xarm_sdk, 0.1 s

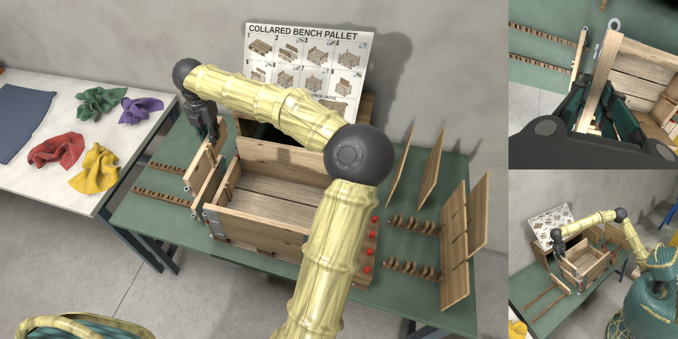R 753 -35 364, 0 -1 -100, -32 -95 1, 18. Base. Camera 87 -256 1062, 60 9 -79, 1 -99 -11
arm.set_servo_cartesian([752.6, -35.0, 363.8, 179.6, -0.4, -18.8])
arm.set_gripper_position(134)
base.move(0.0, 0.0, 0.0)

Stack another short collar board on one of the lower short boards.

arm.set_servo_cartesian([752.3, -36.1, 318.3, 179.6, 0.0, -18.7])
arm.set_gripper_position(0)
